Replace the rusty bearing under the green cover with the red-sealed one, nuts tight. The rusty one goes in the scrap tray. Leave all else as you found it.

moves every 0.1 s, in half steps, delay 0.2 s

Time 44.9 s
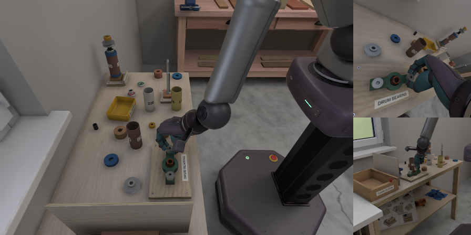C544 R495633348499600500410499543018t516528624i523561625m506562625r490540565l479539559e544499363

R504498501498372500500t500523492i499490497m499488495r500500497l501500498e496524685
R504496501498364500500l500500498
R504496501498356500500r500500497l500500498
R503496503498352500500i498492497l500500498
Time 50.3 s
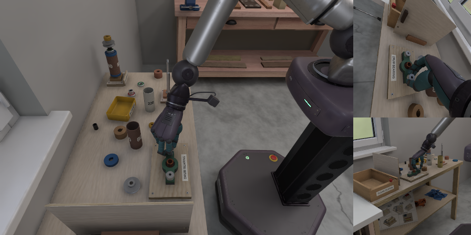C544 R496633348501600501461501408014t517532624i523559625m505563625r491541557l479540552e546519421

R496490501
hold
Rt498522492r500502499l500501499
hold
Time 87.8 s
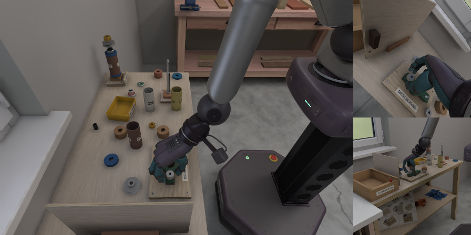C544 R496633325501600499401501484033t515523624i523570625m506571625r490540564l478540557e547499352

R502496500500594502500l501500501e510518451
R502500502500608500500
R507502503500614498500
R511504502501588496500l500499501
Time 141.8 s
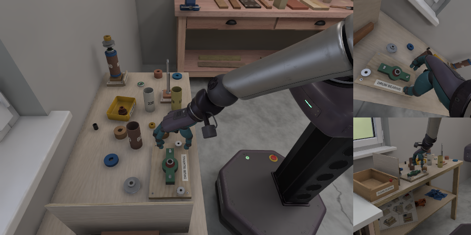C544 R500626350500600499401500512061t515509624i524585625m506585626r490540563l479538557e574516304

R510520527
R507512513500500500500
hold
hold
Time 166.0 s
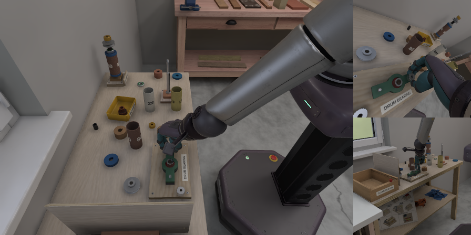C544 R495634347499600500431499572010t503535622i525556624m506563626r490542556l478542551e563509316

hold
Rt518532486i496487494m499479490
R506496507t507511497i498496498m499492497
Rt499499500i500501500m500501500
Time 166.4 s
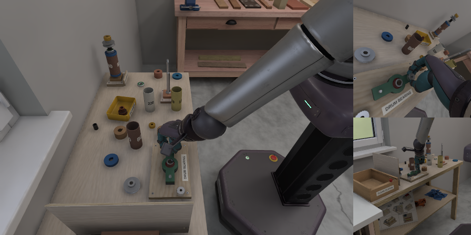C544 R495634347499600500432499573011t505534622i525556624m507564626r490543556l478542551e563509316

R506494509t500497500i500503500m501503500
Rt500495500i500505500m500504500
R504488507t506487501i501514500m500510499r500498504l501498502
R502482502500498498500t508489502i500514500m501506499r500499503l500499503
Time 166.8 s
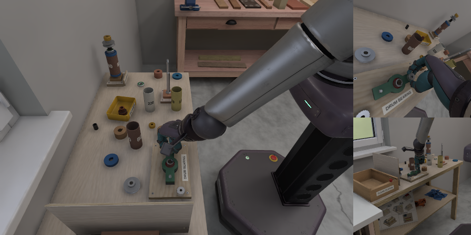C544 R495634347499600500432499574017t504532622i525560625m505567626r490543556l478542551e563508317

R503468495498492500500t508493501i498511500r500498507l501498506
R506458489500484500500t505499501i498503501m501499500r500499504l500499503
R511454467500472500500t503500501i499499501
R516458441500460500500t502500501r500500502l500500502
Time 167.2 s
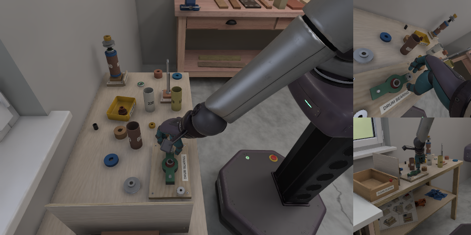C544 R496631348500600500431500573038t512521624i524574625m506573625r490541561l478540556e565504319

R520468422500452500500
R524480411500448500500r500500502
R526490409500448500500r500500502l501500502
R527498406498448500500r500500502
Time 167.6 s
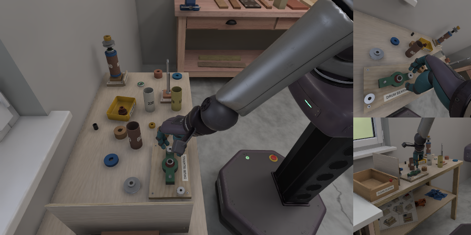C544 R498625338500600500417499556037t514521625i524573626m506573626r490540564l478539558e572500317

R526508409498448500500
R524516413500450500500
R519526435500456500500
R513528456500466500500e544562439
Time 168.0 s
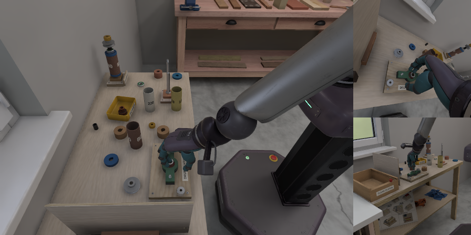C544 R502625324499600500405500531037t514521625i524573626m506573626r490540566l479539559e581502310

R508522478
R504512491498490500500
hold
hold
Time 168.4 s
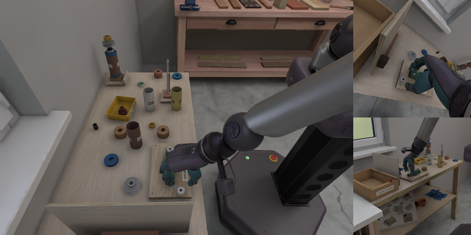C544 R504629316500600500401500514037t514521625i524573626m506573626r490540566l479539559e587510302

hold
hold
hold
hold
hold
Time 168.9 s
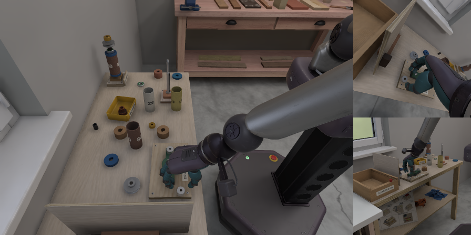C544 R504629316500600500401500513037t514521625i524573626m506573626r490540566l479539559e587511301

R501500504
hold
hold
R502498502
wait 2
R502506502500488500500
R502514502500476500500
R505522503500466500500
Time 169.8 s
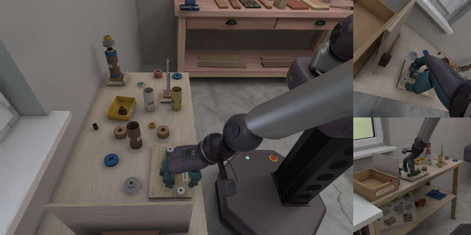C544 R504630316500600500401500513037t514521625i524573626m506573626r490540566l479539559e587512301

R502524502500462500500
R502528502500468500500
R502532502500478502500
R502534502
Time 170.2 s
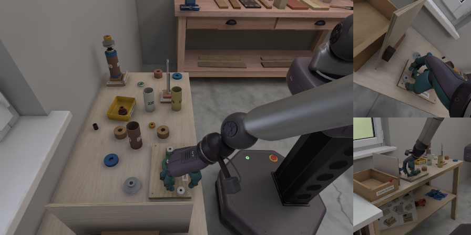C544 R504633316500600500400500495037t514521625i524573626m506573626r490540566l479539559e591524294

R500532502
R502522502498498500500
hold
hold
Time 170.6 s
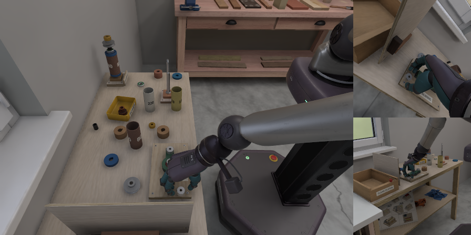C544 R504638316500600500401500488037t514521625i524573626m506573626r490540566l479539559e592532291

hold
hold
R502498500500512500500t501506500i500494500m500494500
R502498498500522500500
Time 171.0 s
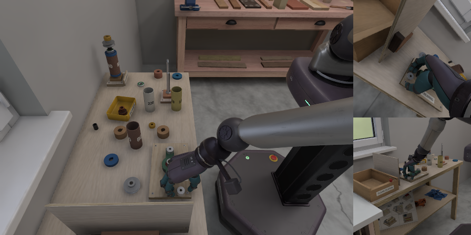C544 R504639316500600500401500488037t514521625i524573626m506573626r490540566l479539559e592533291

R502498498500526500500t501506500i500494500m500494500
R502498500500520500500t500505500i500494500m500494500
R502498500t500505500i500494500m500494500
Rt500505500i500494500m500494500
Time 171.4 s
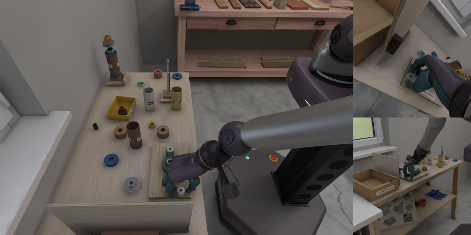C544 R504639316500600500400500499023t515528625i524565626m506565626r490540566l479539559e591529292

Rt500500499i500494500m500499500
Rt500508498i499496499m500496498
Rt501517495i498494497m499493496r500500497l500500497
hold
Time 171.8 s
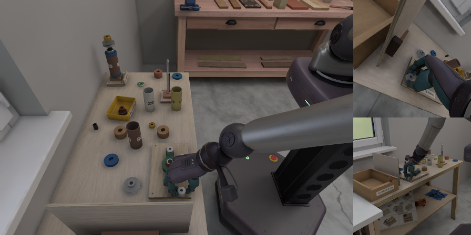C544 R504639316500600500400500501018t515528625i524561626m507562626r490540566l479539559e591528293

Rr500500497
Ri499493498r500500497l501501498
Rl501501498
R500496502r500500497l501501498
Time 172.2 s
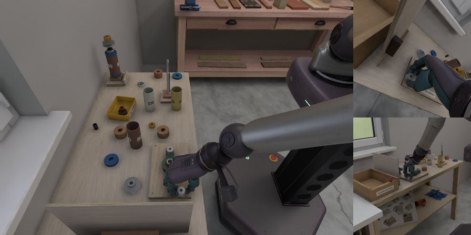C544 R504639316500600500400500501017t515530624i524562625m506562625r490540562l479540556e591528293

R500488502r500500497l500500498
R500478502t502516495i499492497m500493497l500500498
R501464504500496500500r499501497l500500498
R499454504500490500500t502517495l500501498e497454517
R494452511500478500500m500492497e498470511
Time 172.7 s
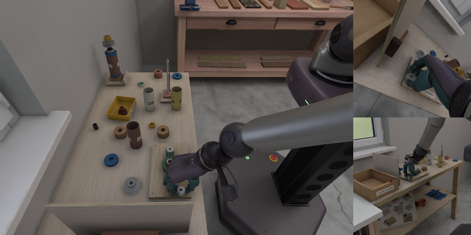C544 R504638316500600500400500501016t515530624i524562625m506562625r491540559l479540553e591526294

R488456519500466500500t502518494i498491497r500501499l500501499e489490506
R480466529500458500500t502520493i498490497m500491496r500502499e480512500
R475476534500454500500e464524502
R471484537500452500500e448530507
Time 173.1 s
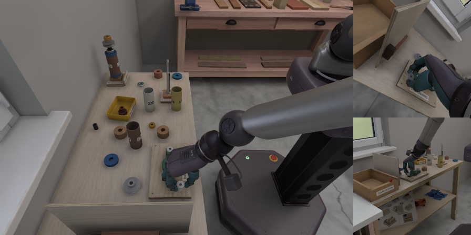C544 R503631318500600500401500489016t515531624i524562625m506562625r490541557l478542551e590523295

R469492539500454500500e439532511
R474502532500458500500e439532513
R482510522498466500500
R490512512498476500500
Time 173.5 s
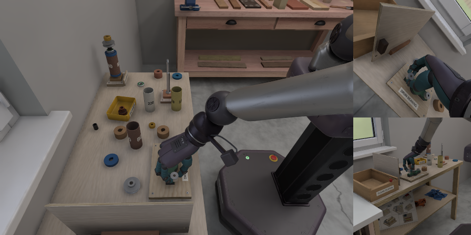C544 R498629323500600500407500464016t515531624i524562625m506562625r490543556l478542551e581527296

R497508507
hold
hold
hold
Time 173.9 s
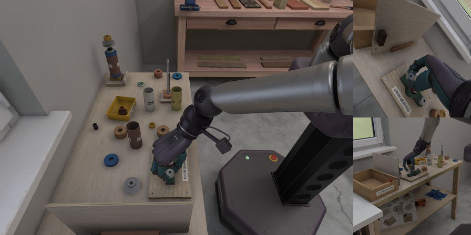C544 R496630325500600500412500452016t515531624i524562625m506562625r490543556l478542551e577530297

hold
R500500502
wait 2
R503500503
hold
R505502503
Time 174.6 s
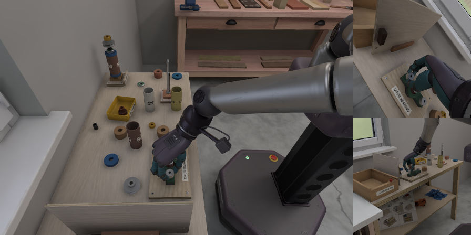C544 R496631325500600500412500452016t515531624i524562625m506562625r490543556l478542551e576530297

R503506503
R502508502
R500508502
R500508502
R502506502500506502500
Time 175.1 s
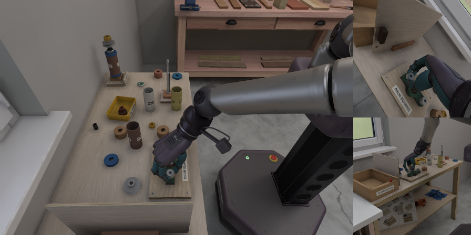C544 R496632325500600500412500452016t515531624i524562625m506562625r490543556l478542551e576532297

R502504502500534500500
R502502502500568500500
R502500502500600500500
R504502501502616500500
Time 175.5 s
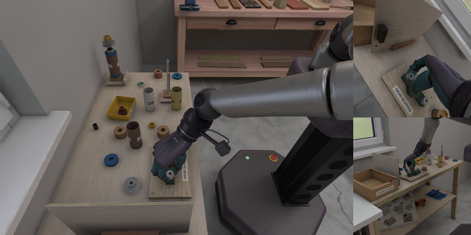C544 R496633325500600500408500460016t515531624i524562625m506562625r490543556l478542551e578530297

R504502501502618500500
R502500500502612502500
R502496500501594504500t501518494i497488496m500491497
R502490500502564502500
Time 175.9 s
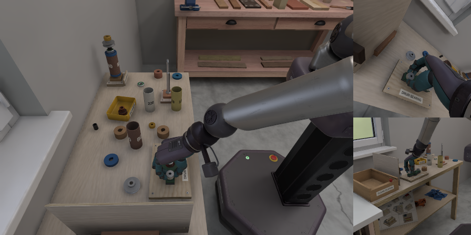C544 R496634325501600499402501519015t515532624i524562625m506562625r490543556l478542551e575512306

R502486500
hold
hold
hold
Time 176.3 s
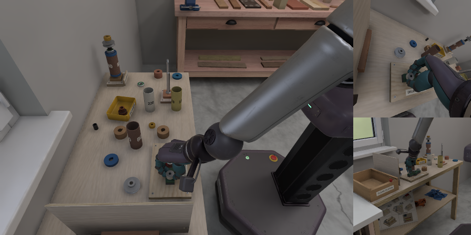C544 R496633325500600500414500551016t515531624i524562625m507563625r490543556l478542551e567506316

hold
R501490506t502516495i499490497m499491497
R501492512498498500500t501507499i499496499m500496499
R501492522498486500500t500499500i500501500m500501500
R497494535500474500500t500498500i499503500m500503500
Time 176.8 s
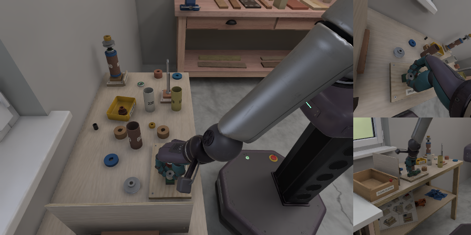C544 R496633325500600500414500552016t515531624i524562626m506563626r490543556l478542551e567505316

R489496543500466500500t499497499i500505500m500506500
R480500541502466500500t499494499i500509500m500510500r500500503l500498502
R477500515500474500500t500494499r500499504l500499503
R481500488500484500500r500497505l501498506
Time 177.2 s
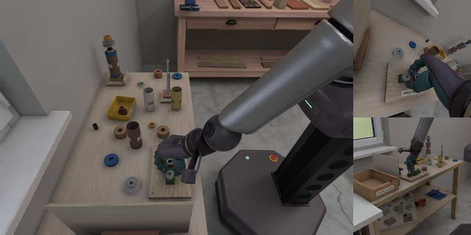C544 R495632330500600500408500540026t515525625i524566626m507567626r490543556l478542551e570508312

R488498474500490500500t500499501r500498505
R497498476500494500500t501501501r500500504l500500503
R499498478r500501503l500500502
R500498480498496500500t507503500m500499500r500500502l500500502
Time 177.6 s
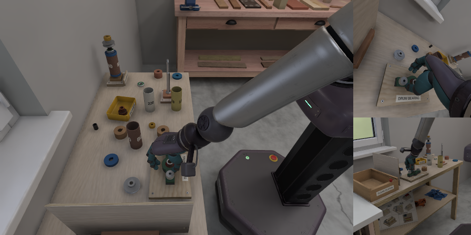C544 R492632330500600501405500531038t510519624i524572626m507573626r490540563l479539557e569509312

R496498480498496500500t509504500
R494498483498496502500t511506500r500499501
R491498488t511509500
R488498490500496502500t509512499r500500501
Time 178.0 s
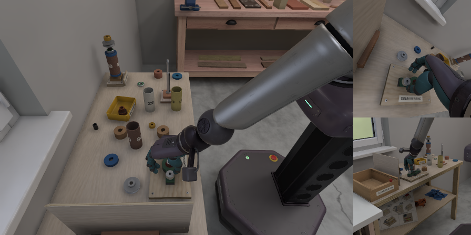C544 R492632327501600500404500529043t510514625i524572626m507572626r490541565l478539559e569508312

R485498497t505513499
R486498501500496500500t501512498
R486498503t498511498
R489498506500496500500t496508498
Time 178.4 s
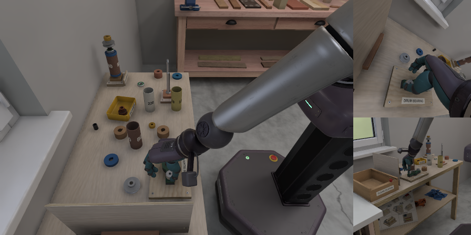C544 R490632324500600500404500526038t522519625i524572626m507572626r490540566l478539559e568508313

R490498508t494504499
R492498510500496500500t493501500
R493498514500496500500t492499500
R495498515500496500500t491498501
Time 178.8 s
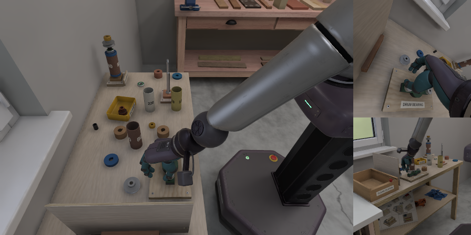C544 R488632325500600500403500525030t522527623i524572626m507572626r490540566l478539559e566509314

R499500516500496500500t490496501
R503500516500496500500t491494501
R507500515500494500500t493492501
R509500514t495490501
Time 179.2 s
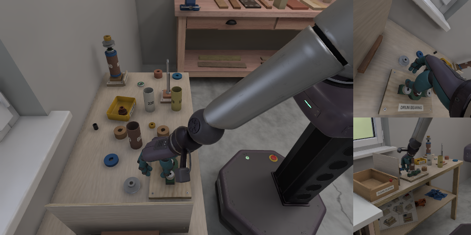C544 R487632326500600500403500523028t515529624i524572626m507572626r490540566l478539559e567510312

R513500512500494500500t496489501
R515500511t497487501e521522473
R518500506500496500500t499485501e522518477
R517500503500496500500t502486501e519514482
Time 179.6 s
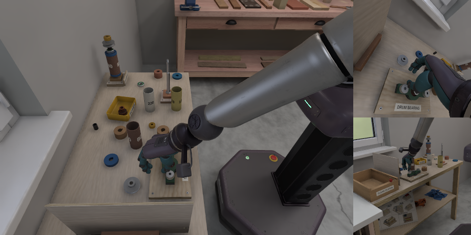C544 R487632329500600500402500520029t511528623i524572626m507572626r490540566l478539559e571515307

R518500498500496500500t504488501e519512484
R517500494500496500500t506491501e519512484
R515500493500496500500t507494501e517510486
R514502489498496500500t508498501e514508489
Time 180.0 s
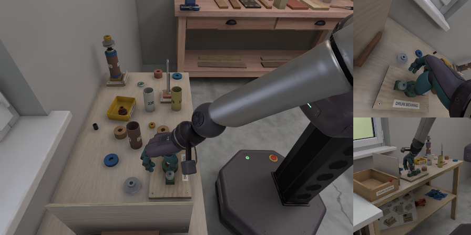C544 R489632329500600500402500518040t508517624i524572626m507572626r490540566l478539559e574517304

R510502488498496500500t508501501e510506492
R509502486500496500500t508504501
R505500487500496500500t508506500
R503500485t507508500
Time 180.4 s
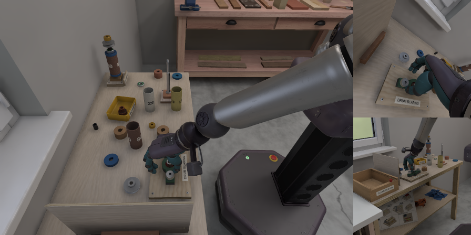C544 R491632328500600500401500516046t513512625i524572626m507572626r490540566l478539559e576517303

R499500486498496500500t505510499
R495500487t504511499
R492500490500496502500t502512499
R490500492500496502500t500512499
